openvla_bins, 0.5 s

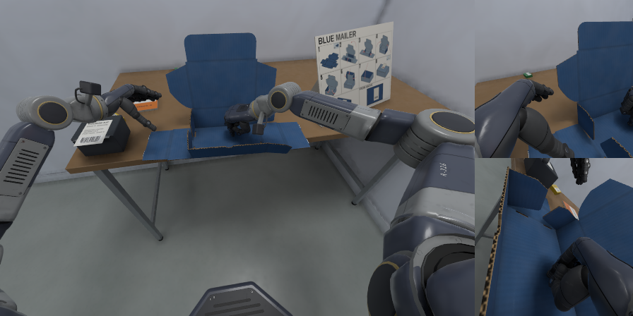R -13 -86 651, -12 50 86, -91 -40 11, 0, tips 21 44 81, 17 48 124, 6 44 74, -10 40 66, -22 39 60. L -249 -143 554, 61 27 75, 6 92 -38, 96, tips 15 12 123, 21 -105 125, 4 -106 125, -12 -107 122, -28 -104 102. Base. Head -8 48. Camera 1239, 0 -67 -74

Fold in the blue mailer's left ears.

128 128 128 128 128 128 0 128 128 128 128 128 128 128 128 128 128 128 128 128 128 128 136 171 100 168 73 156 255 128 128 128 128 128 128 128 128 128 128 128 128 128 128 128 128 128 128 128 128
